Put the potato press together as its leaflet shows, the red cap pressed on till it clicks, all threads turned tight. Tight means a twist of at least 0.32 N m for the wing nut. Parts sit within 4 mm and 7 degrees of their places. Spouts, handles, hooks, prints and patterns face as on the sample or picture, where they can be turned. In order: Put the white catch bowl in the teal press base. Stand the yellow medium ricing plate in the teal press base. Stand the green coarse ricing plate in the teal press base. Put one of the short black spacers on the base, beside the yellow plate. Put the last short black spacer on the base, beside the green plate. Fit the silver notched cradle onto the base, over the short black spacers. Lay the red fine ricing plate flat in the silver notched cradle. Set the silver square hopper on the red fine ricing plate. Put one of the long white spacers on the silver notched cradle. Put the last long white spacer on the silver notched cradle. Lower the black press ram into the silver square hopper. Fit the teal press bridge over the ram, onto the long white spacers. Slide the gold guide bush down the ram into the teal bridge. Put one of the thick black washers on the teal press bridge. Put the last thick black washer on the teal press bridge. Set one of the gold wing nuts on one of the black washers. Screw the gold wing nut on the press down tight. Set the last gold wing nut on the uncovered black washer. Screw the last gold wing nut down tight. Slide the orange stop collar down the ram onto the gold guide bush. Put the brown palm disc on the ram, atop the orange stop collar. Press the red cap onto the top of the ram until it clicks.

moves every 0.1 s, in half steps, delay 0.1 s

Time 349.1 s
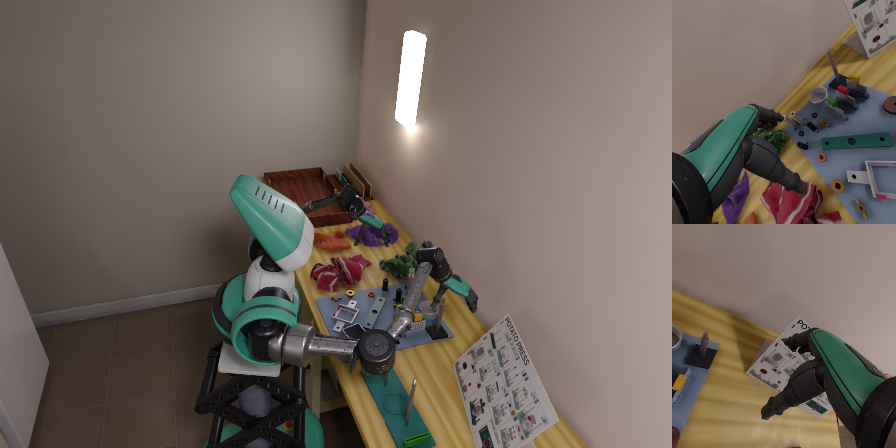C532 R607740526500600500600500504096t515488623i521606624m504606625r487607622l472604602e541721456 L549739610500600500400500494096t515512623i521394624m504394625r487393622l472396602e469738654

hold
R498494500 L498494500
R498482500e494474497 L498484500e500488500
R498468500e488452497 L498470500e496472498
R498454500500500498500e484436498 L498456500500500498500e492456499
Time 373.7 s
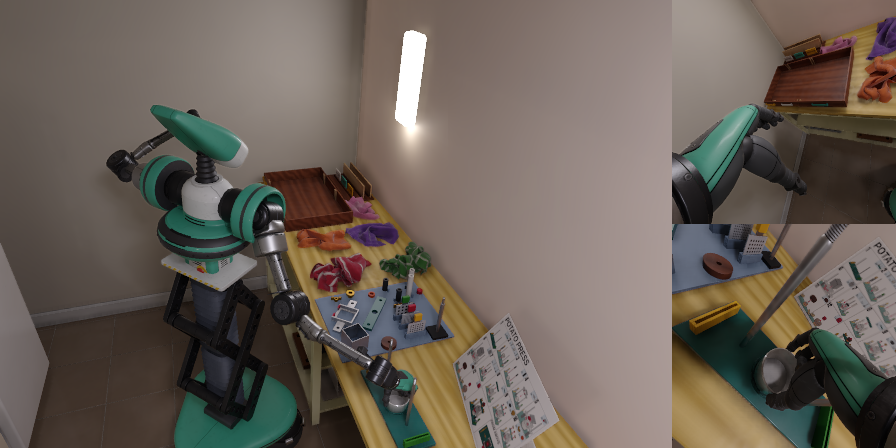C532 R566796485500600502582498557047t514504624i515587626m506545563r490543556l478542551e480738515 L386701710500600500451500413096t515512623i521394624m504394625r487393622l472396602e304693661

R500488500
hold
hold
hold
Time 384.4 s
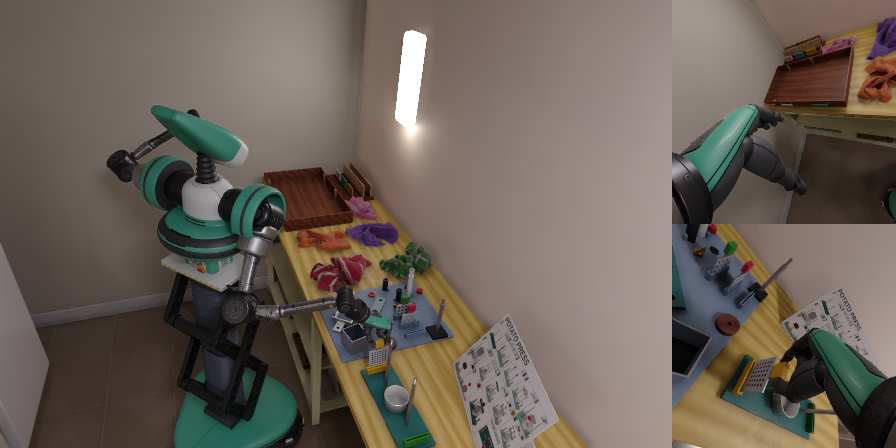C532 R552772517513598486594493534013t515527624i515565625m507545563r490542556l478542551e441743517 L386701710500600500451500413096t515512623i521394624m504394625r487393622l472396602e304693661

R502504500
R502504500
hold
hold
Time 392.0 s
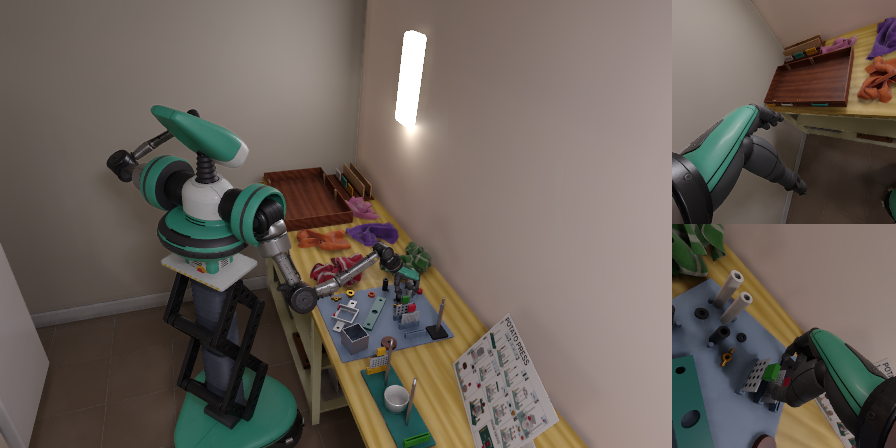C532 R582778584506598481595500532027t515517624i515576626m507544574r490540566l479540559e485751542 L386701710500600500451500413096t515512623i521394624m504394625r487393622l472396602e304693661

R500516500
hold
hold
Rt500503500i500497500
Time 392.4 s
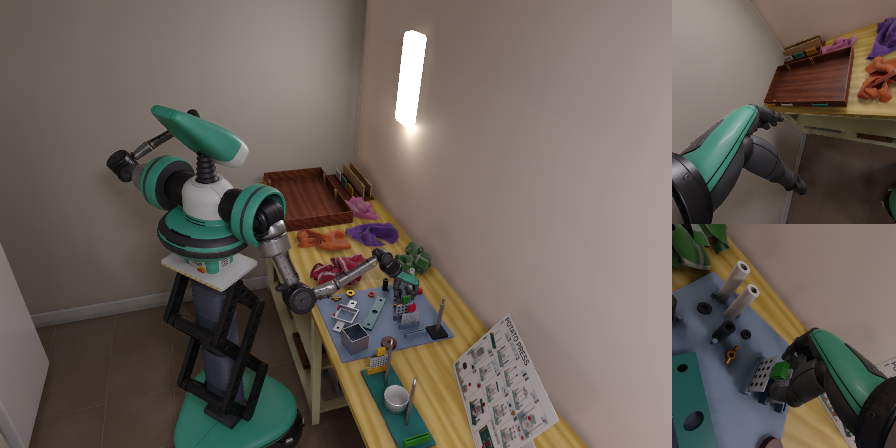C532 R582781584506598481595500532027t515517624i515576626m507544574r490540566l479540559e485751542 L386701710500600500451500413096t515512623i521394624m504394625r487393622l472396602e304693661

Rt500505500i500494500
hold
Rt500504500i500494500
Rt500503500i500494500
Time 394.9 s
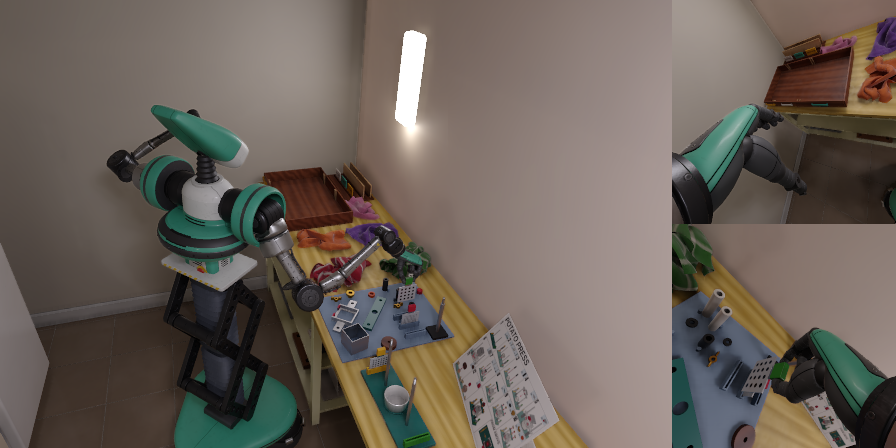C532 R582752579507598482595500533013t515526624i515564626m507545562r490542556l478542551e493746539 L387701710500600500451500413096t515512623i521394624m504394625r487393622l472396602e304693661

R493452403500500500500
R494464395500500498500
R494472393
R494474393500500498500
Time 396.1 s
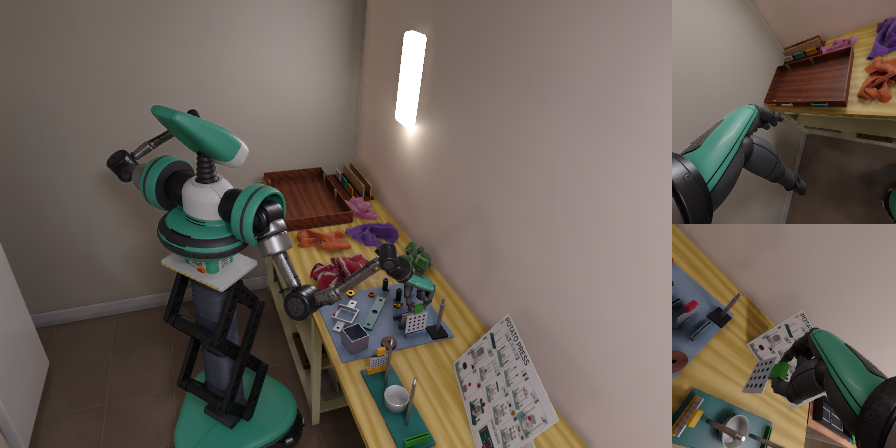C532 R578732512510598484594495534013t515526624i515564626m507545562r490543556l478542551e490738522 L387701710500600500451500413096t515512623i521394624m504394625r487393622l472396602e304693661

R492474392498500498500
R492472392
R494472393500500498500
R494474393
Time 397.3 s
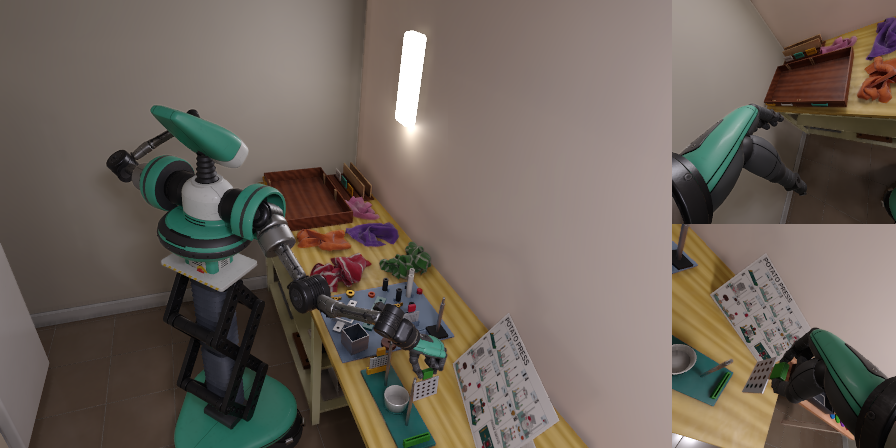C532 R575738452514598486593492534013t515526624i515564626m507545562r490543556l478542551e494719506 L386701709500600500451500413096t515512623i521394624m504394625r487393622l472396602e304693661

R500604500
R498598500
R498586502
R500570500
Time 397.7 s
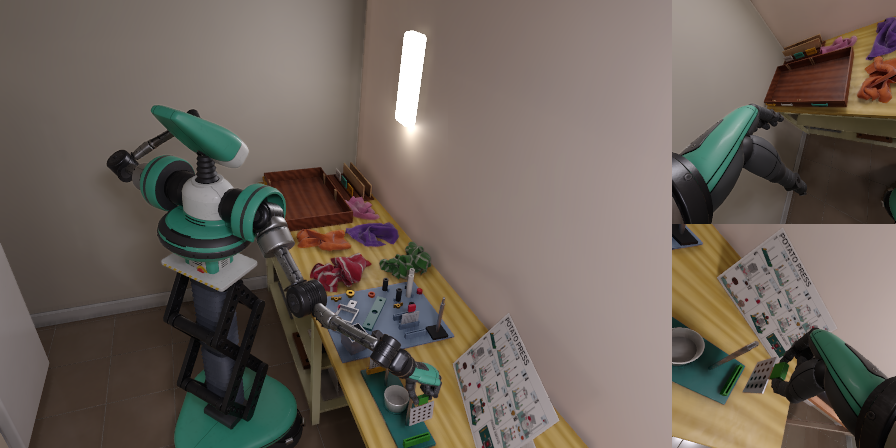C532 R575757452514598485594492534013t515526624i515564626m507545562r490543556l478542551e493724509 L387701710500600500451500413096t515512623i521394624m504394625r487393622l472396602e304693661

R500552500
R500536500
R500518502
R500504500
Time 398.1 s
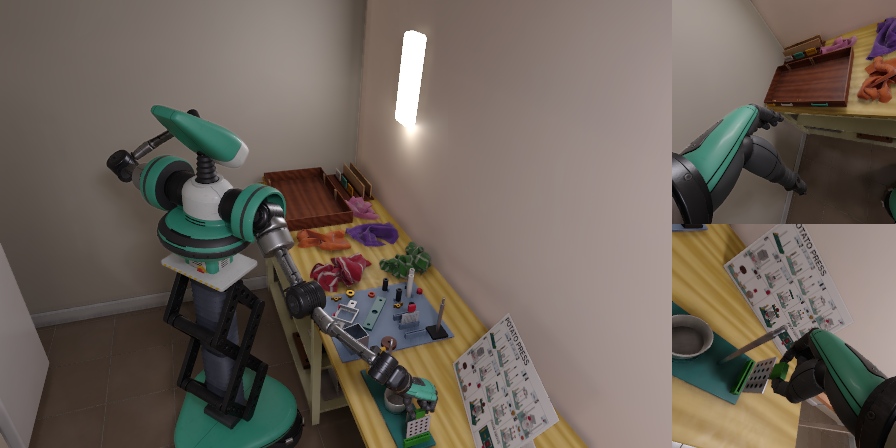C532 R575770452514598485594492534013t515526624i515564626m507545562r490543556l478542551e492725510 L387701709500600500451500413096t515512623i521394624m504394625r487393622l472396602e304693661

hold
R498498500
hold
hold
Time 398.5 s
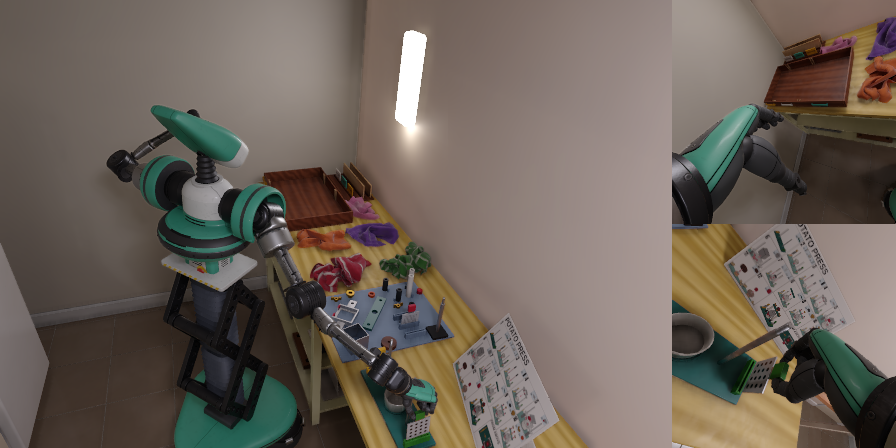C532 R575770452514598485594492534013t515526624i515564626m507545562r490543556l478542551e492726510 L387701710500600500451500413096t515512623i521394624m504394625r487393622l472396602e304693661

hold
hold
hold
R500496500
hold
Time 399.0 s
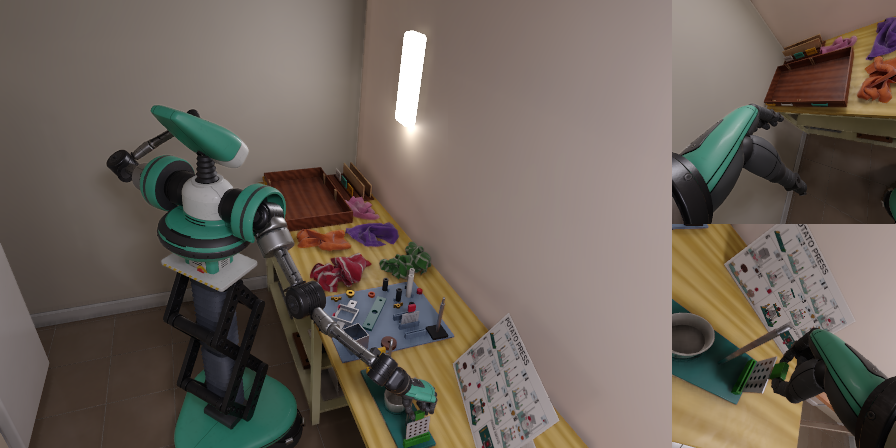C532 R575770452514598485594492534013t515526624i515564626m507545562r490543556l478542551e492726510 L387701710500600500451500413096t515512623i521394624m504394625r487393622l472396602e304693661

hold
hold
R502502502
R504504502
R504506502
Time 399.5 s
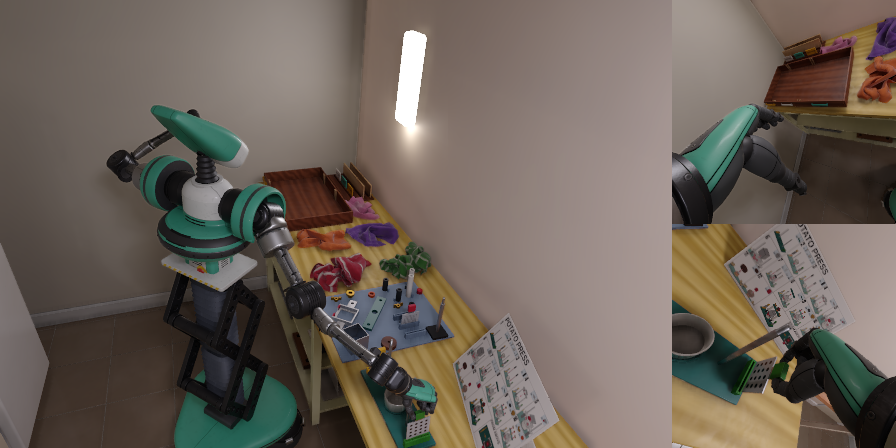C532 R575771452514598485594492534013t515526624i515564626m507545562r490543556l478542551e492726510 L387701710500600500451500413096t515512623i521394624m504394625r487393622l472396602e304693661

R504504502
R502506504
R502504504
R502502502
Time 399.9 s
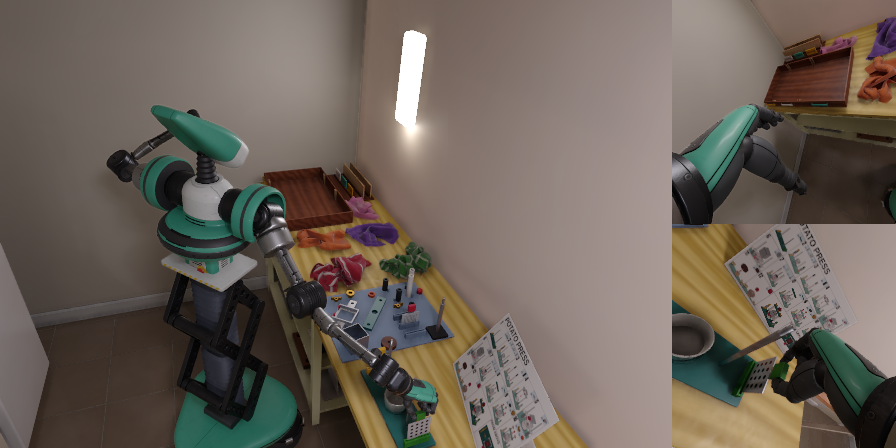C532 R576772453514598485594492534013t515526624i515564626m507545562r490543556l478542551e493726510 L387701710500600500451500413096t515512623i521394624m504394625r487393622l472396602e304693661

hold
hold
hold
hold
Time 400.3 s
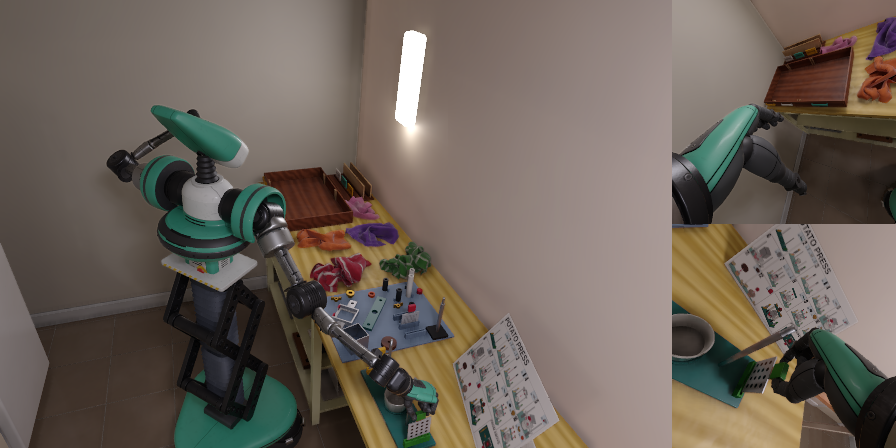C532 R576772453514598485594492534013t515526624i515564626m507545562r490543556l478542551e493726510 L387701710500600500451500413096t515512623i521394624m504394625r487393622l472396602e304693661

R498500500
R498502498
hold
R500500500
R500502500
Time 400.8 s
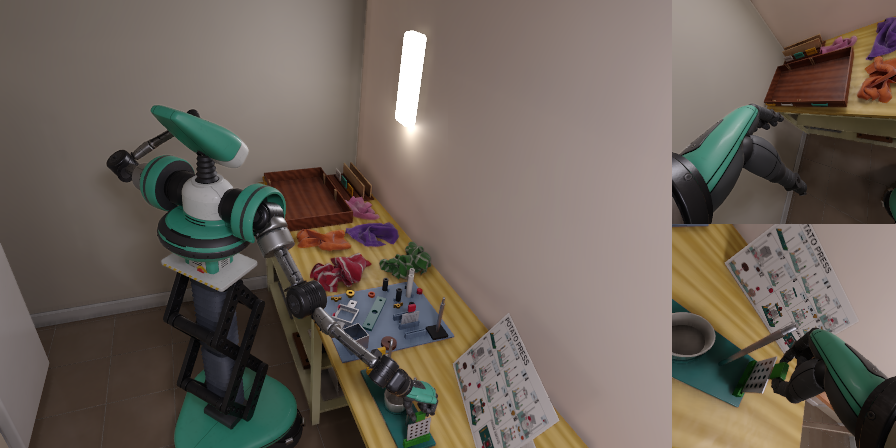C532 R576773452514598485594492534013t515526624i515564626m507545562r490543556l478542551e493725510 L387701710500600500451500413096t515512623i521394624m504394625r487393622l472396602e304693661

R500504500
hold
hold
hold
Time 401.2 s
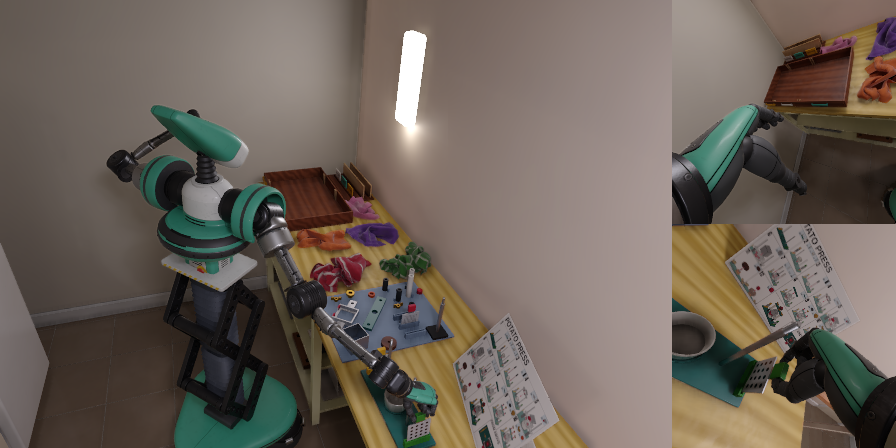C532 R576773452514598485594492534013t515526624i515564626m507545562r490543556l478542551e493725510 L387701710500600500451500413096t515512623i521394624m504394625r487393622l472396602e304693661

R498500500
R496500500502500500500
R494502499
R496504500
R500508502
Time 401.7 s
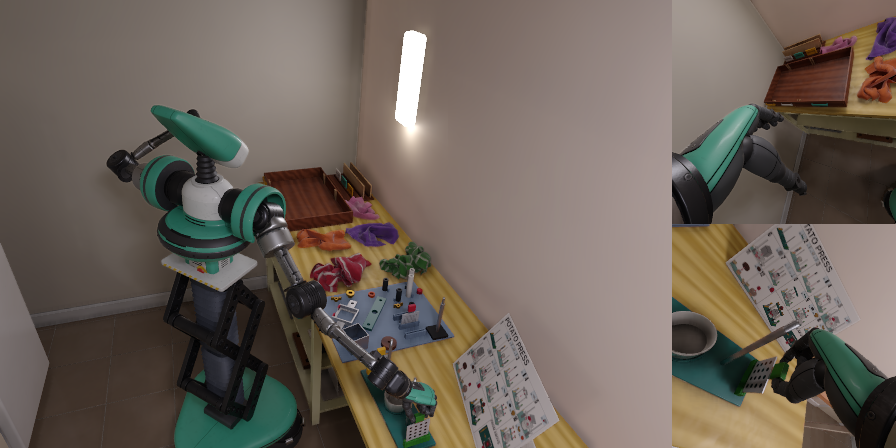C532 R575774452514598486594492534013t515526624i515564626m507545562r490543556l478542551e493725510 L387701710500600500451500413096t515512623i521394624m504394625r487393622l472396602e304693661

R504510502500500504500
R508508503497500506500
R508508503497500506500
R508508503497500506500
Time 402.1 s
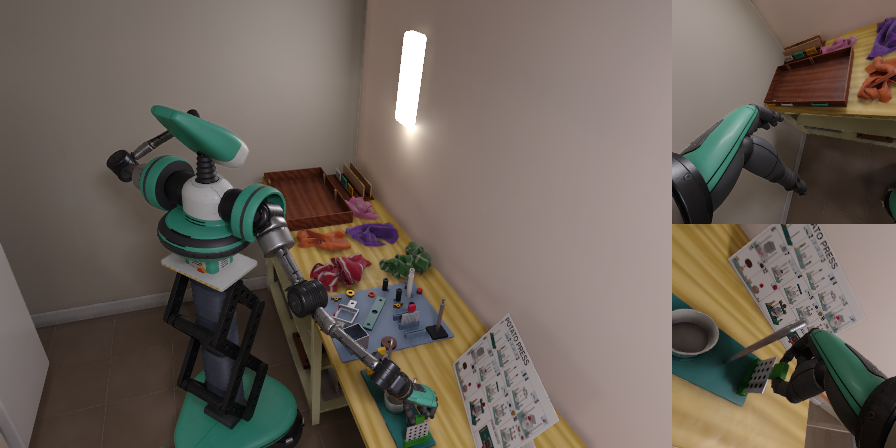C532 R576776453511598485594494534013t515526624i515564626m507545562r490543556l478542551e494724510 L387701710500600500451500413096t515512623i521394624m504394625r487393622l472396602e304693661

R506508503497500506500
R506508503497500506500
R504508500
R500510500
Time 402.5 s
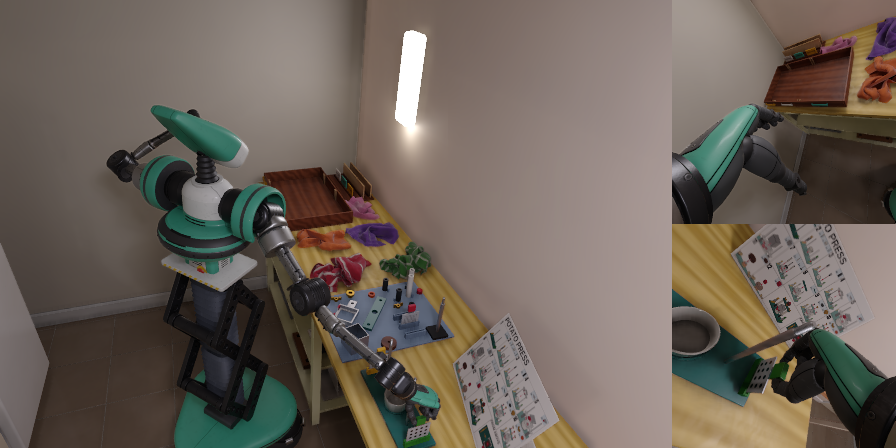C532 R577778453507598483594499534013t515526624i515564626m507545562r490543556l478542551e495722510 L387701710500600500451500413096t515512623i521394624m504394625r487393622l472396602e304693661

R498508500
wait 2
Rt501510497i501490497
Rt500503499i500497499
Rt500499500i500501500
Rt500499500i500501500
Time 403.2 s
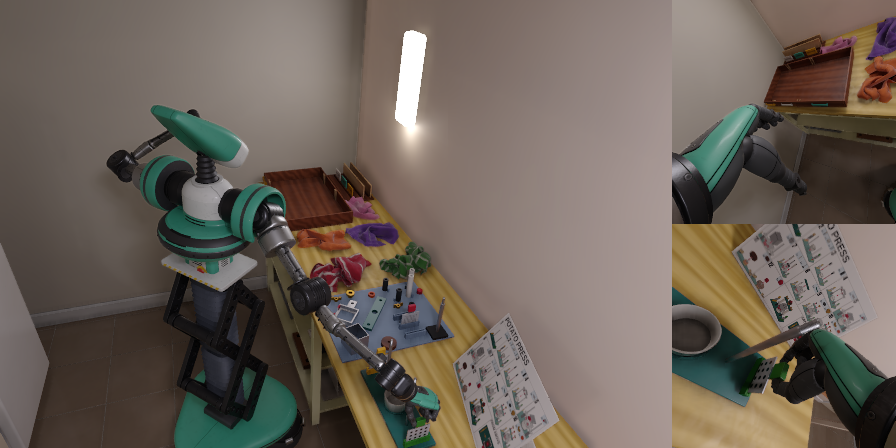C532 R577780453507598483594499534015t515525624i515565626m507545562r490543556l478542551e496721510 L387701710500600500451500413096t515512623i521394624m504394625r487393622l472396602e304693661

Rt500498500i500502500
Rt500498500i500502500
Rt500494500i500507500m500499502r500499502l500500501
Ri500508500m500499506r500498504l501498503
Rt500497500m499500507r501497505l501497504
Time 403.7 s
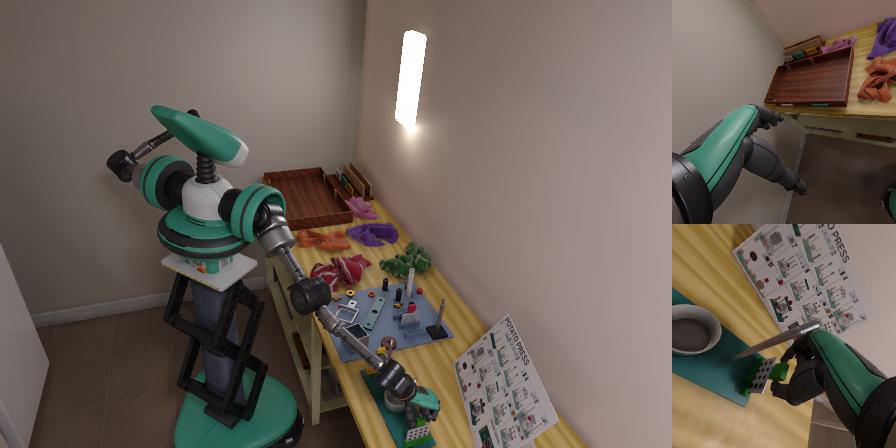C532 R577780453507598483594499534024t515519624i515572626m507544565r490542558l478541553e496721510 L386701710500600500451500413096t515512623i521394624m504394625r487393622l472396602e304693661

Rm499500506r500499506l501498505
Rm500500506r500500504l500500503
Rr500501503l500501503
Rm500500502r500500502l500500502
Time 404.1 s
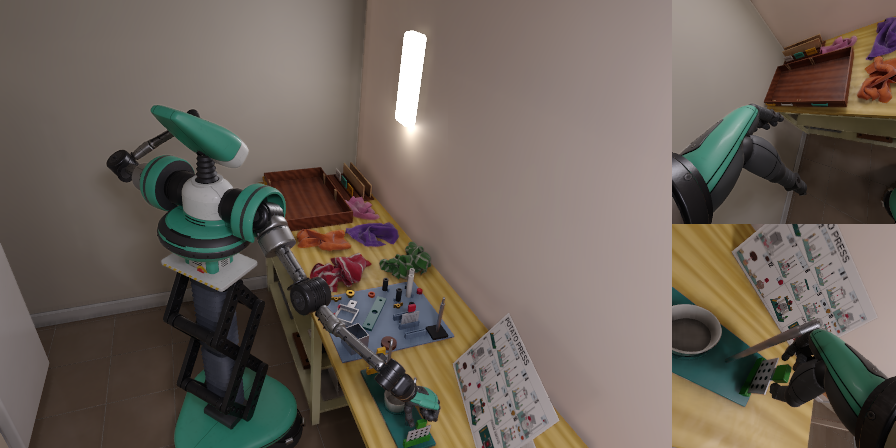C532 R577780453507598483594499534026t515519624i515575626m506544572r490541563l478539557e496721510 L386701710500600500451500413096t515512623i521394624m504394625r487393622l472396602e304693661

Rm500500501r500500502
hold
R500494500r500499501l501500501
R500474500
R500456502
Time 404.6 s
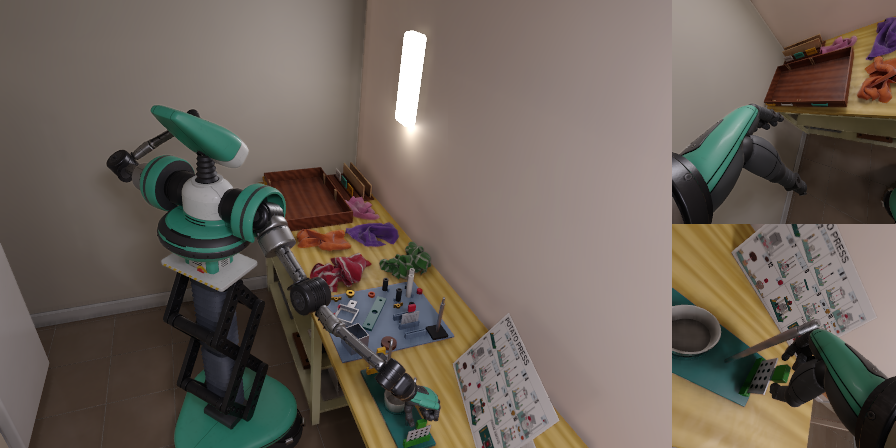C532 R577779453507598483594499534026t515519624i515575626m507544574r490540566l479539559e496722510 L387701710500600500451500413096t515512623i521394624m504394625r487393622l472396602e304693661

R498452502
R498462500
R500478500
hold
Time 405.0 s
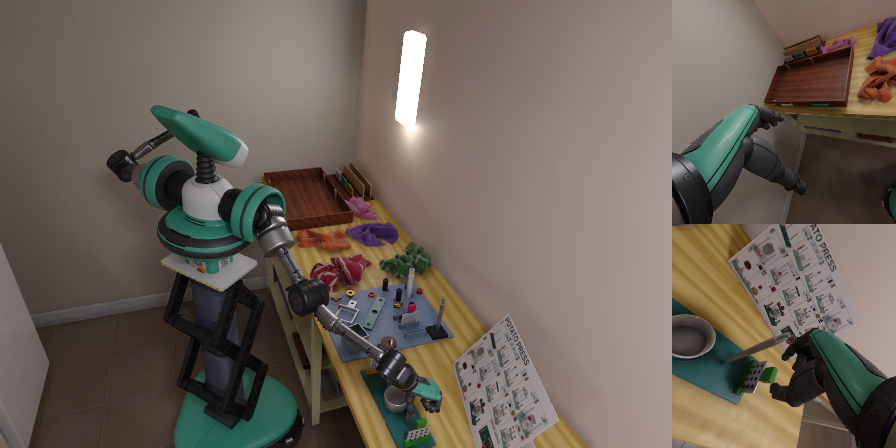C532 R577770453507598483594499534026t515519624i515575626m507544574r490540566l479539560e494723509 L386701710500600500451500413096t515512623i521394624m504394625r487393622l472396602e304693661

hold
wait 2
Rt500496501i501505501m499500506
Rt500486502i502514501m498506525
Rt500477500i505523500m498530544
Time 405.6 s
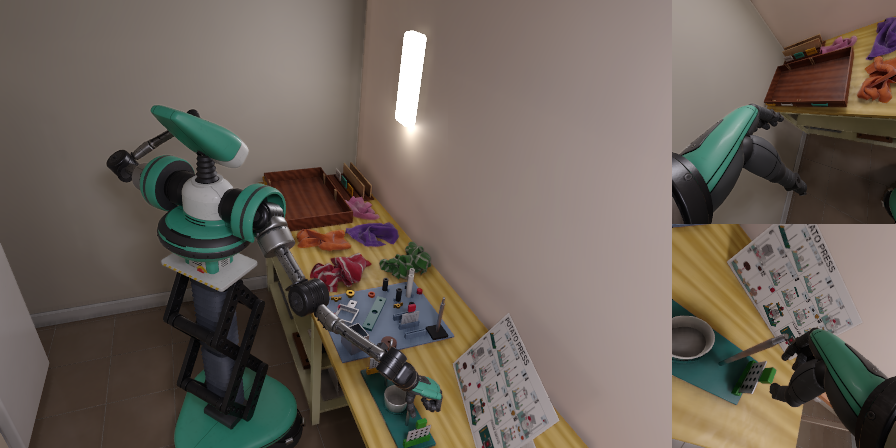C532 R577770453507598483594499534027t515518624i515577626m506543575r490540566l479539560e494723509 L386701710500600500451500413096t515512623i521394624m504394625r487393622l472396602e304693661

Rt500475498i506523498m498553541
Ri506515498m500547524
Ri504507498m503533505
Rm502516500
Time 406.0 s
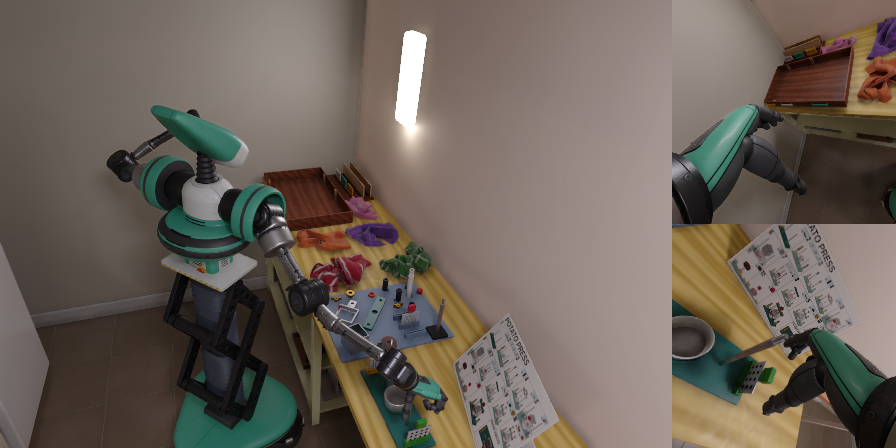C532 R577770453507598483594499534092t515490624i522604625m504591625r490540566l479539560e494723509 L387701710500600500451500413096t515512623i521394624m504394625r487393622l472396602e304693661

Rm502508499
hold
hold
hold
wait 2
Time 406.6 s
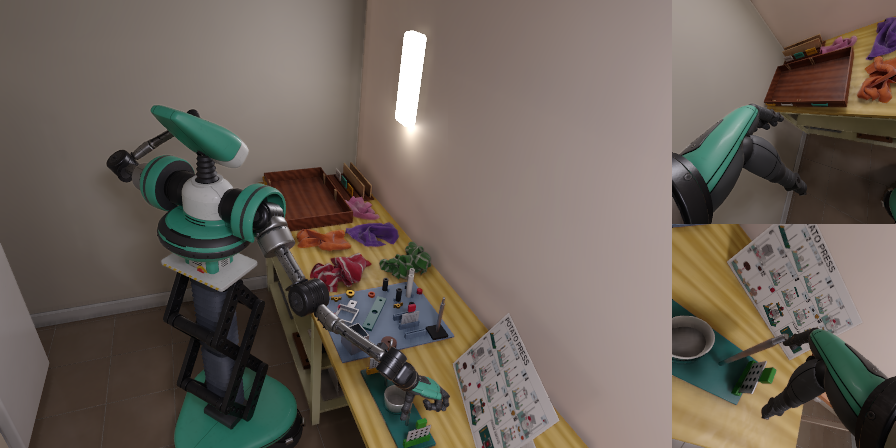C532 R577770453507598483594499534096t515488623i523604625m506606625r490540566l479539560e494723509 L386701710500600500451500413096t515512623i521394624m504394625r487393622l472396602e304693661

R500474500
R500444500
R500416502e506488497
R499404508502500500500t500507501i500498500m500497500
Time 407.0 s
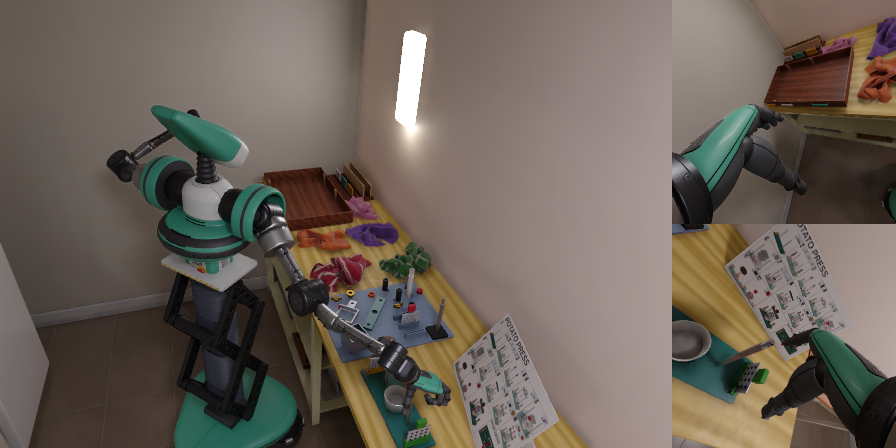C532 R577759453507598483594499534096t515488623i523604625m506606625r490540566l479539560e495722509 L387701709500600500451500413096t515512623i521394624m504394625r487393622l472396602e304693661

R499400526504502500500t500512501i500492500m500491500
R497410546506504503500t500515501i500490500m500487500
R497436574508506503500t500512500i500492499m500488500
R497466596510508503500t500512500i500491499m500488500
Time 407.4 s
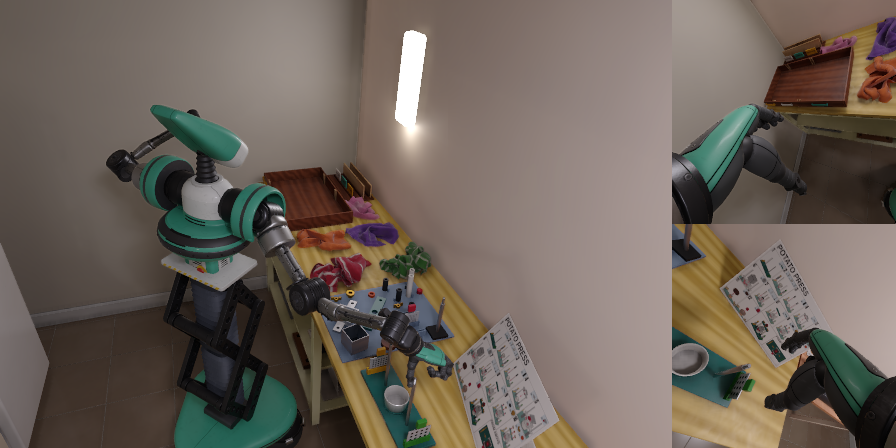C532 R577741463506599486595499532074t515504624i523592626m506593625r490540566l479539560e495723511 L386701709500600500451500413096t515512623i521394624m504394625r487393622l472396602e304693661

R496494606512510503500t500513500i500489500m500488500
R496514608514510504500t500513500i501488500m500488500
R496524608514508504500t500504500i501488500m500488500
R496526608514508504500t500502500i500495500m500495500
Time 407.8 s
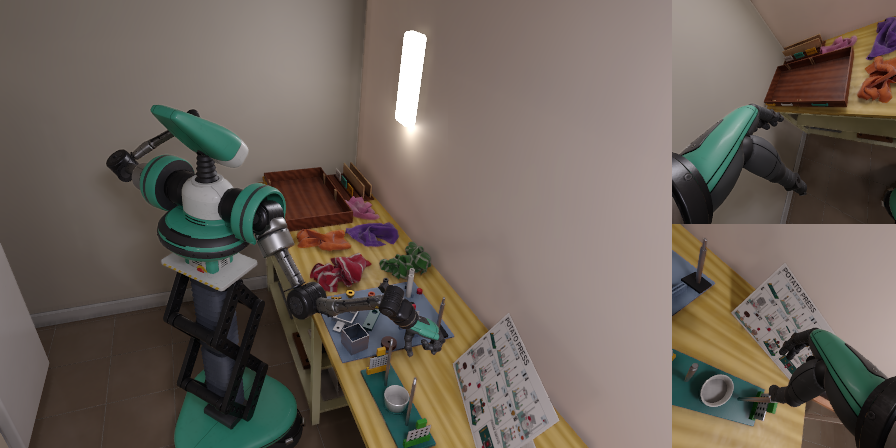C532 R576741483503600493597499526048t515517624i524580625m506580625r490540566l479539560e493733517 L387701710500600500451500413096t515512623i521394624m504394625r487393622l472396602e304693661

R496526608514510504500t500502500i500495500m500495500
R495526610514510504500
R494526608514510502500i500498500m500498500
R494526608514508502500t501507499i499496499m500496499r500500498l500500498
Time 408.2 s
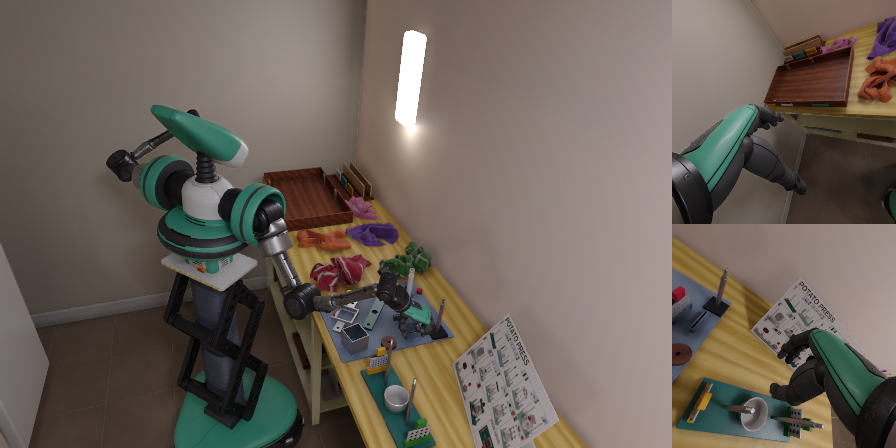C532 R574746506501600501598499519039t515519624i524573625m506574625r490540566l479539560e489743528 L386701710500600500451500413096t515512623i521394624m504394625r487393622l472396602e304693661

R496526606512508503500t500501500i499500500m500500501r500500501l500499500
R496524606512508503500i500501500m500501500r500500501l500500501
R494524606514510502500l500500501
R494524606514510502500
